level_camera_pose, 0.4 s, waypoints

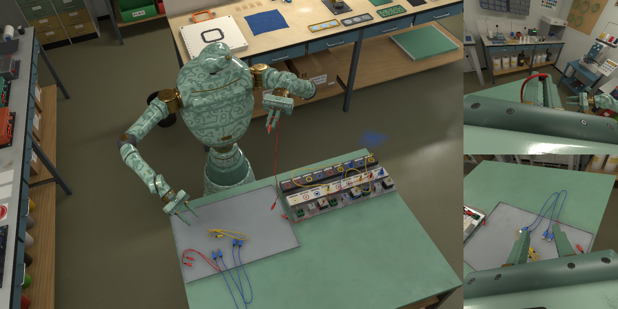R -297 1395 820, 66 58 -49, -60 1 -80, 40. L 50 1017 975, -35 20 -92, -93 0 36, 10. Base. Camera 1640, -7 77 64, 100 9 0
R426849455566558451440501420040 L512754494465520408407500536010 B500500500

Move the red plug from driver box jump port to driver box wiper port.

L471766501432518429428500569000
